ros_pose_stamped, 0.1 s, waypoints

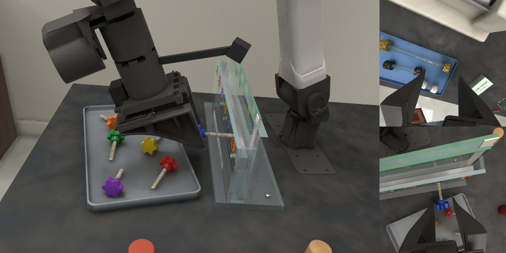R 272 -207 76, -37 5 -93, 8 100 2, 42. L 398 294 108, -6 1 -100, -7 100 1, 75. Camera 360 215 357, -15 -83 -53, -99 12 9
right_pose: {position: {x: 0.2720, y: -0.2075, z: 0.0756}, orientation: {x: -0.038, y: -0.981, z: -0.017, w: 0.190}}
right_gripper: {position: 0.0422}
left_pose: {position: {x: 0.3983, y: 0.2943, z: 0.1083}, orientation: {x: 0.033, y: -0.999, z: -0.006, w: 0.030}}
left_gripper: {position: 0.0750}

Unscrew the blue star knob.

right_pose: {position: {x: 0.2721, y: -0.2089, z: 0.0759}, orientation: {x: -0.029, y: -0.979, z: -0.058, w: 0.192}}
right_gripper: {position: 0.0166}
left_pose: {position: {x: 0.3983, y: 0.2944, z: 0.1083}, orientation: {x: 0.033, y: -0.999, z: -0.006, w: 0.030}}
